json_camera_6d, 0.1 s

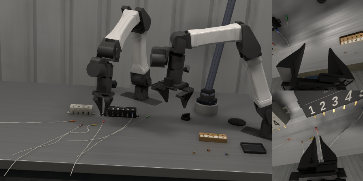R -126 89 1769, -8 99 5, 99 9 -8, 13. L 151 45 1713, -11 94 32, 82 27 -50, 75. Camera 699, 6 -95 -32
{"right": {"position": [-0.126, 0.089, 1.769], "rotation": [0.086, -0.047, 0.995, 0.993, 0.088, -0.082], "gripper": 0.013}, "left": {"position": [0.151, 0.045, 1.713], "rotation": [0.561, -0.208, 0.802, 0.821, 0.268, -0.505], "gripper": 0.075}}

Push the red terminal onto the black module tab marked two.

{"right": {"position": [-0.127, 0.092, 1.769], "rotation": [0.086, -0.043, 0.995, 0.993, 0.089, -0.082], "gripper": 0.013}, "left": {"position": [0.151, 0.045, 1.713], "rotation": [0.561, -0.208, 0.801, 0.820, 0.268, -0.505], "gripper": 0.075}}
